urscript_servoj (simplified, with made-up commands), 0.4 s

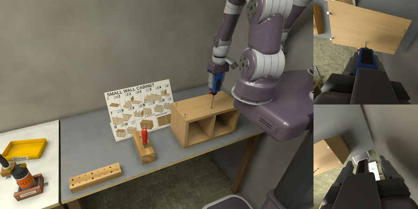R joints 15 7 50 94 0 29 -3, 378 -275 1178, 0 0 -100, -20 -98 0, 80. L joints -17 16 39 105 2 22 16, 360 94 1165, -3 0 -100, 1 -100 0, 46. Torso joints 987. Base. Camera -353 691 1659, 77 -29 -57, -37 -93 -2
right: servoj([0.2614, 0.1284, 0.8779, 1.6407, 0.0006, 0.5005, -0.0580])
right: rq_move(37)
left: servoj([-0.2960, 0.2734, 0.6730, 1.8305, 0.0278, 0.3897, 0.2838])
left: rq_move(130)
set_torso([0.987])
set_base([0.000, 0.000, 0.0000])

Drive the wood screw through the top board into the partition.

right: servoj([0.2596, 0.1306, 0.8747, 1.6368, -0.0003, 0.5063, -0.0555])
left: servoj([-0.2930, 0.3018, 0.6922, 1.8184, 0.0443, 0.3560, 0.2500])
left: rq_move(156)
set_torso([0.986])
set_base([0.000, 0.000, 0.0002])
